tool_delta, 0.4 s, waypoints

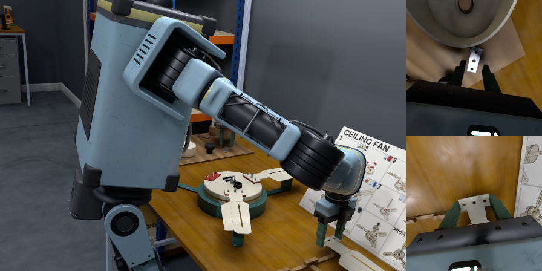R 391 630 986, 0 100 0, 84 0 54, 64. L 142 623 1675, 0 100 -1, 94 -1 -34, 37. Base. Camera 668, 2 34 94, 100 -6 0

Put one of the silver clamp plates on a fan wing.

R533465456499499444486 L503499524501500501500 B500499501
